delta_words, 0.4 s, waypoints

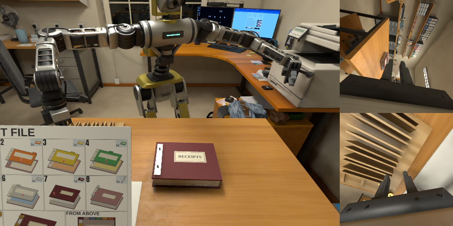R -369 430 499, 0 100 -9, 65 -7 -76, 36. L 574 339 793, -44 11 -89, -9 -99 -8, 19. Base. Camera 1327, 0 55 84, 100 -1 0

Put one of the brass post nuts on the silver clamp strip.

R left 84 down 15 away 15 tipaway 5 cw 12 tipright 1 L right 0 B500500500
